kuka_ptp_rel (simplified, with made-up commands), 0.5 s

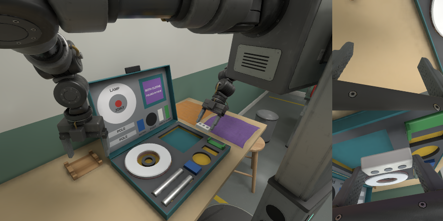R joints 69 11 -124 108 -17 -19 -117, 295 69 103, -15 62 -77, -97 -24 -1, 73. L joints 82 99 -111 113 -62 -10 77, 239 598 182, 0 0 -100, -41 -91 0, 100. Torso joints 899. Base. Camera -225 582 546, 77 -43 -47, -48 -88 2

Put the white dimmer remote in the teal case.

R: PTP_REL {A1 -6.43, A2 -6.29, A3 -1.76, A4 1.66, A5 0.10, A6 -8.72, A7 -1.59}
R: GRIP(67.4)
L: PTP_REL {A1 0.03, A2 -0.05, A3 0.05, A4 -0.02, A5 -0.10, A6 0.03, A7 0.06}
